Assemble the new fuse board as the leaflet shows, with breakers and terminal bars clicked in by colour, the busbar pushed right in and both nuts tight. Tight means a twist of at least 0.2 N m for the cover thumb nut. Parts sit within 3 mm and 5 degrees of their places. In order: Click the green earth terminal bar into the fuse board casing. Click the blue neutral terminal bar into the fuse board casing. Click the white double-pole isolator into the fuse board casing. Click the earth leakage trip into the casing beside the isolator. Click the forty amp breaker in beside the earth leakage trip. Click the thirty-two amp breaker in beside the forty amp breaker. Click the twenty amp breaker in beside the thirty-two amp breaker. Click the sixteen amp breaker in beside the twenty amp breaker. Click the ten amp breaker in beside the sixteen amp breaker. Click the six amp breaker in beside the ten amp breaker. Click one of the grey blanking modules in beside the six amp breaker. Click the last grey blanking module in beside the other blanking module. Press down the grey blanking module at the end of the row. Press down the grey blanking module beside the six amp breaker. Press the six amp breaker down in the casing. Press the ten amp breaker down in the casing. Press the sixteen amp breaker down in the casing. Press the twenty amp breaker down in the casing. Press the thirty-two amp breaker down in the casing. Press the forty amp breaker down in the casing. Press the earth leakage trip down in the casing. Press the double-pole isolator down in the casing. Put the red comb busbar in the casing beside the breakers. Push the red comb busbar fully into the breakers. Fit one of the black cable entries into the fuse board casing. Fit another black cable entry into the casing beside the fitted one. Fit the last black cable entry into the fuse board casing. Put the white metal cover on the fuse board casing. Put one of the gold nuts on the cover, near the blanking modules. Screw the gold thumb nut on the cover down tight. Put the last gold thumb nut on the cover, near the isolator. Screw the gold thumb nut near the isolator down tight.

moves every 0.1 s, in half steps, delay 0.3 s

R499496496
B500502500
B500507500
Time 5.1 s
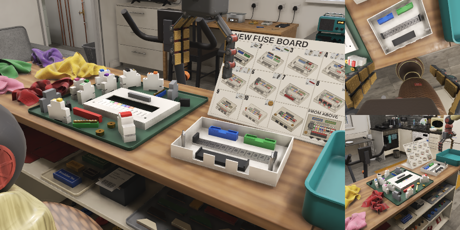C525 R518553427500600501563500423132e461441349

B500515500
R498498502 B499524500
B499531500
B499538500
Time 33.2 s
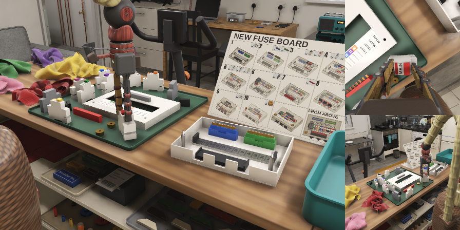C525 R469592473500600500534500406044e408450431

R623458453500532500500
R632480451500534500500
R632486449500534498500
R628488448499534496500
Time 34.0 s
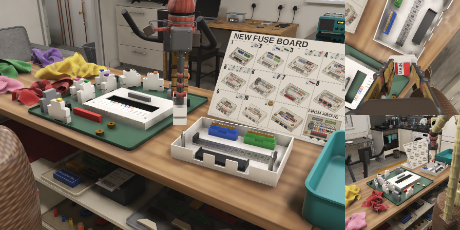C525 R513578456500600501494501400044e428455426

R630492451500534498500
R628500450499534496500
R621514453499532496500
R596546464499526496500
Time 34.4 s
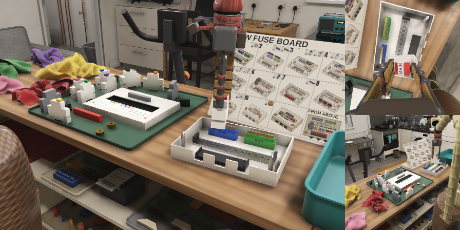C525 R540576446499600501471501404044e446466423

R567572474501518496500
R532574487
R509550496500504498500
R496522501
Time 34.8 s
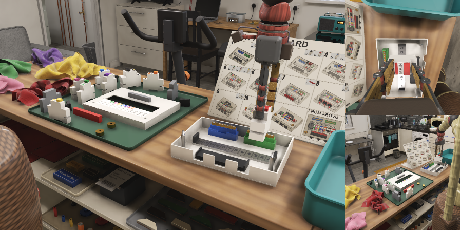C525 R561585439500600501454501411044e462481421

hold
hold
hold
hold
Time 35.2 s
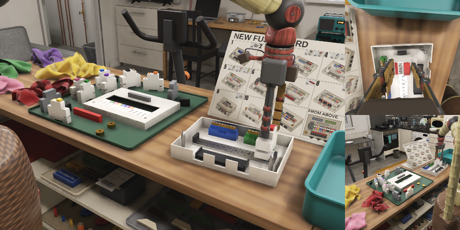C525 R562593438501600501452502412044e464485421

hold
hold
R493492503
hold
hold
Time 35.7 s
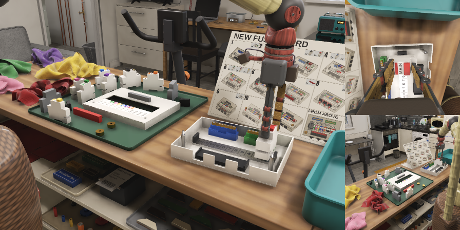C525 R562593438501600501452502412044e464485421

hold
hold
R500506500
R502516498
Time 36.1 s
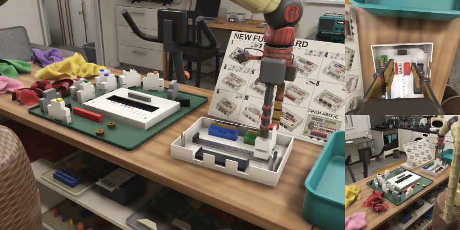C525 R562592438501600501452502412044e464485421

R502522498
R500518498
R498512500
R496506499
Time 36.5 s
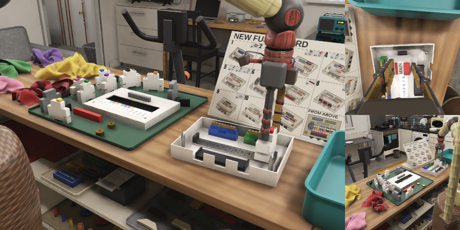C525 R563596438501600501452501412044e465487421

R496506499
R496514499
R498516500
R498520502
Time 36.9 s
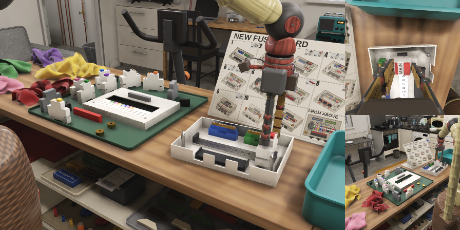C525 R563599438501600501452501412044e466488421

R498522502
R498520502
R496512501
R496504501
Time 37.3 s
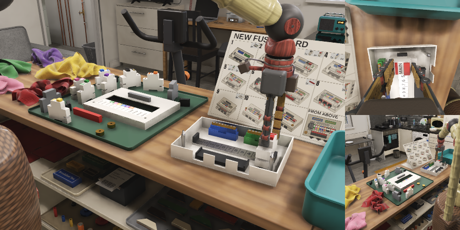C525 R563599438500600501452501412044e467490422

hold
hold
R496496499
R496490499
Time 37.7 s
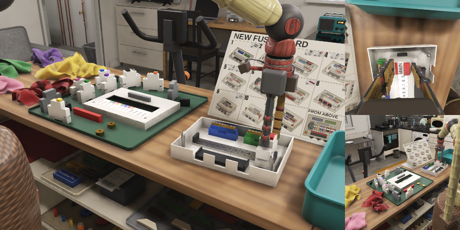C525 R563599438500600501452501412044e467489422

hold
hold
R498496502
R498502502500498498512
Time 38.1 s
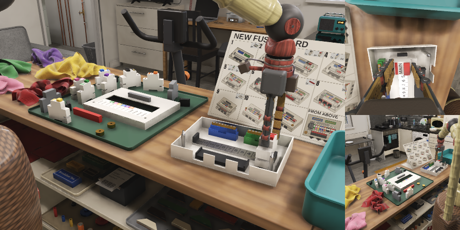C525 R563599438500600501452501412044e466489422

hold
hold
hold
hold
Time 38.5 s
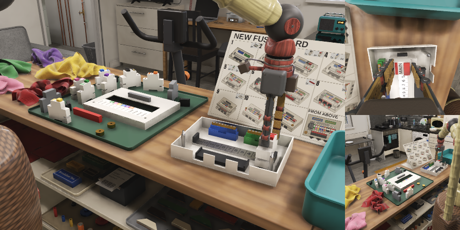C525 R563599438501600501452501412044e466489422

R496498499500500500500
R494490501
R490462506
R482432518500502500504
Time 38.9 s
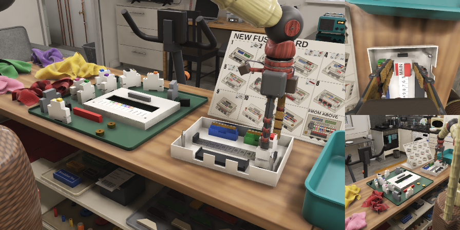C525 R563600438501600501452501412056e466489422

R463420549500506500500
R437432580500508500500
R421460605500510500500
R416482612500512500500
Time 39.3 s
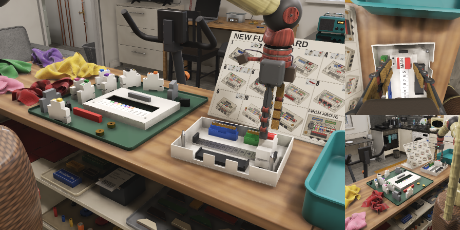C525 R560590442501600501451501413056e462482423

R415500614500512502500
R416500612500512502500
R415500614502512502500
R413500614502514502500
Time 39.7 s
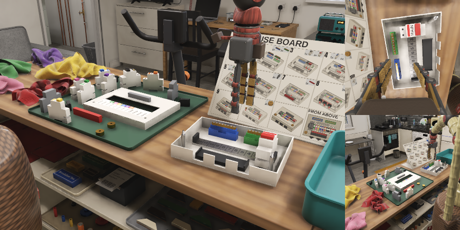C525 R544585464501600500444501417060e451473433

R413500614502514500500
R413502614500512500500
R413502614500512500500
R415502614502512500500
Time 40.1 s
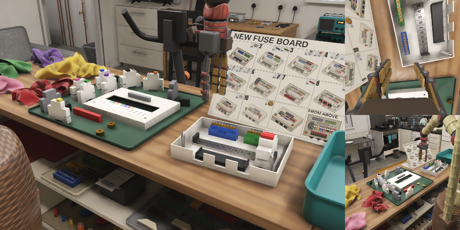C525 R527586488501600500437501423060e442470443

R418500613502512500500
R418500611502512502500
R416500612502512502500
R418500613502512500500
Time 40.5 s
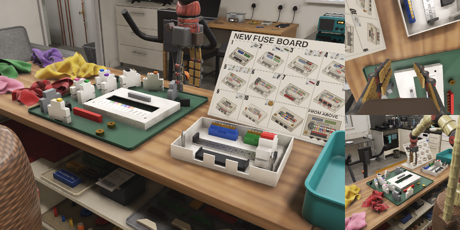C525 R509587511501600500430501428060e434469454

R416500612502512500500
R416502610502512500500
R418500611502512500500
R418502611502512500500
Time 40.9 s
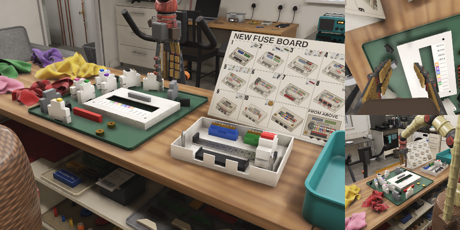C525 R492588535501600500424500435060e428471465

R418500611502512500500
R416502610502512500500
R418502611502512500500
R419502607502512500500
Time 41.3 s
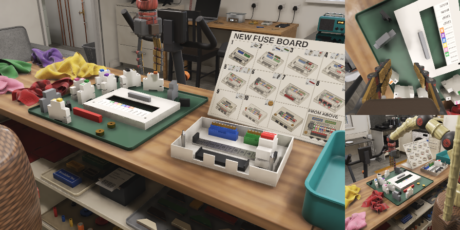C525 R475588558501600500419500442060e421477477

R430500593502510500500
R445498572502508500500
R469496538
R489496512
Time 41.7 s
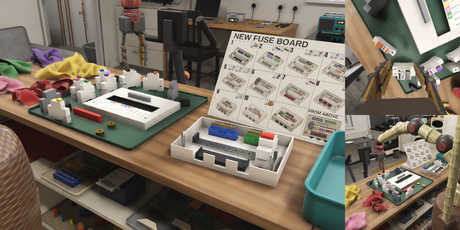C525 R459590580501600499414500449060e415486490

hold
hold
hold
hold
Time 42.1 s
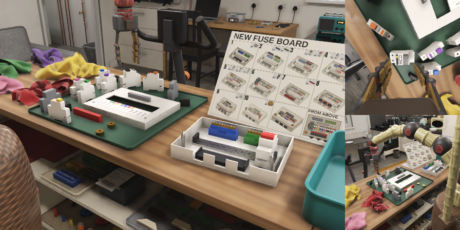C525 R455590586501600500413500450060e413489493

hold
R501496494
R502496492
hold
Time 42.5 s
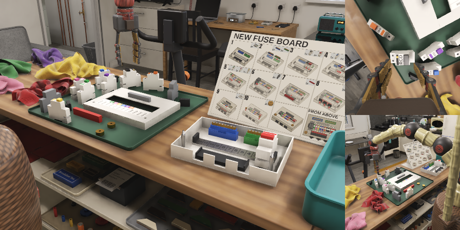C525 R455590586500600500413500450060e413489493

hold
hold
R501520496
R501542494500502500500
R500552492
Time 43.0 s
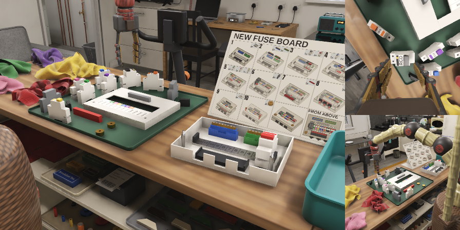C525 R455590585500600500413500450060e413489493

R501536496500502500470
R499518496
R499504496502500500500
hold
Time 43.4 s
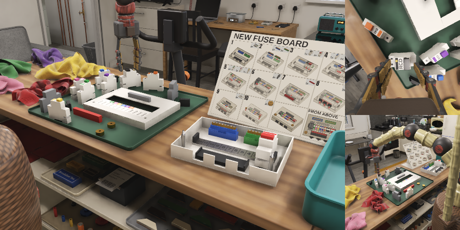C525 R456598585500600500413500451060e414492494

hold
hold
hold
hold
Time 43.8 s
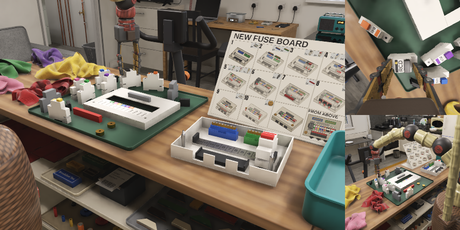C525 R455600585500600500413500451046e414492494

hold
hold
R499492496
R501464496
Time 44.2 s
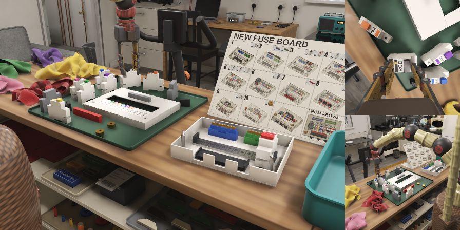C525 R456599585500600500413500451044e414493494

R504428493
R513392476500498500500
R527382453500494500500
R548406423500492500500
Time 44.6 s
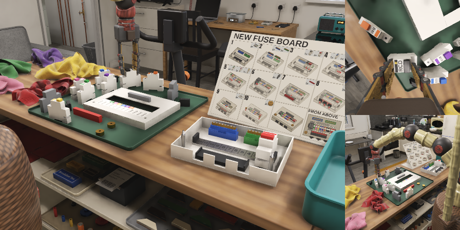C525 R456596585500600500413500451044e414490493

R567440400500490500500
R576478386498488502500
R579492384498486500500
R575502381498486500500
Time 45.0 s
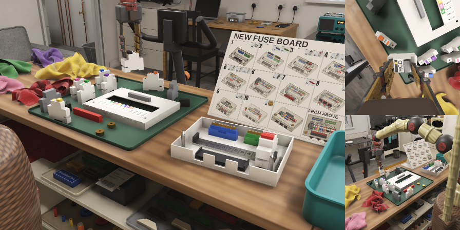C525 R463577574500600501415501448044e416476481

R575500383500486500500
R575498381500486500500
R577498382498488500500
R577500382498488498500
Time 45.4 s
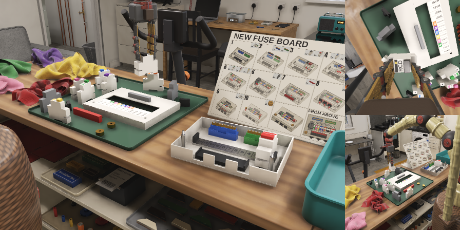C525 R479576551500600501420501440044e421469469

R577500382498488498500
R577502382498486500500
R577500382498486500500
R577502382498486500500
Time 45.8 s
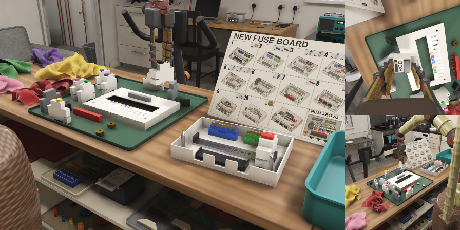C525 R495577528500600501426501433044e426465457

R577500384500488498500
R577500384500488498500
R577498384500488498500
R577500382498486500500
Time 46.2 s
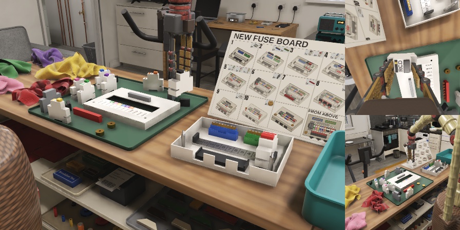C525 R511578504500600501433501426044e433465447

R577502384498486500500
R577502384498488500500
R576502386498488498500
R575504383498488498500
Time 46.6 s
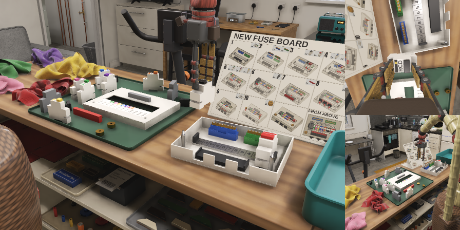C525 R529579478500600501441501419044e441467437

R572510387498488498500
R565528400500488498500
R553548419500490498500
R529554453
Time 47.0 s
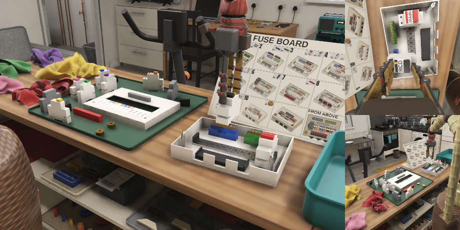C525 R543581457500600501447501415044e451472428

R508544483
R498520502
hold
R496494501
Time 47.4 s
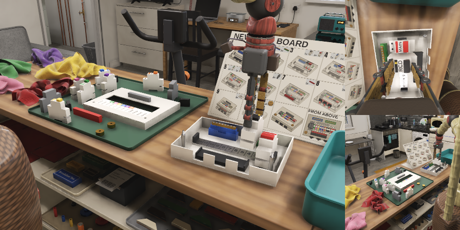C525 R553591443500600502452502412044e458479423

hold
hold
hold
hold
